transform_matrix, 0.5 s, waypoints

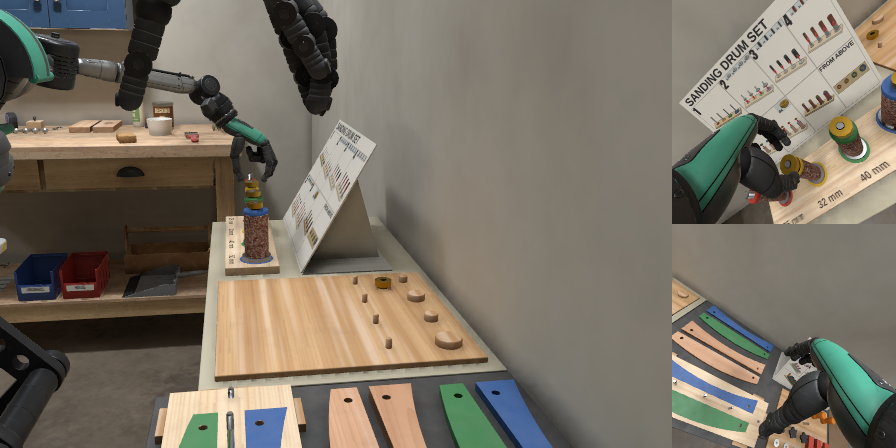R 418 -384 414, 0 0 -100, 100 0 0, 96, tips 15 -12 123, 21 106 124, 4 106 125, -13 107 122, -28 104 102. L 423 668 145, 0 -1 -100, -100 3 0, 39, tips 15 -20 124, 24 -74 125, 7 -75 125, -10 -40 66, -21 -39 59. Base. Camera 439 -808 445, 12 95 -27, 99 -12 1
right matrix: -0.001 1.000 -0.002 0.418 1.000 0.001 -0.002 -0.384 -0.002 -0.002 -1.000 0.414; gripper: 0.096; thumb: 0.015 -0.012 0.123; index: 0.021 0.106 0.124; middle: 0.004 0.106 0.125; ring: -0.013 0.107 0.122; little: -0.028 0.104 0.102
left matrix: -0.034 -0.999 -0.001 0.423 -0.999 0.034 -0.006 0.668 0.006 0.001 -1.000 0.145; gripper: 0.039; thumb: 0.015 -0.020 0.124; index: 0.024 -0.074 0.125; middle: 0.007 -0.075 0.125; ring: -0.010 -0.040 0.066; little: -0.021 -0.039 0.059
base: 0.000 0.000 0.000

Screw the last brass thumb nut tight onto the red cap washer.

right matrix: -0.001 1.000 -0.001 0.417 1.000 0.001 -0.001 -0.384 -0.001 -0.001 -1.000 0.414
left matrix: -0.107 -0.994 -0.002 0.494 -0.994 0.107 0.002 0.480 -0.002 0.003 -1.000 0.156; gripper: 0.038; thumb: 0.014 -0.020 0.124; index: 0.024 -0.072 0.125; middle: 0.006 -0.073 0.125; little: -0.021 -0.039 0.060
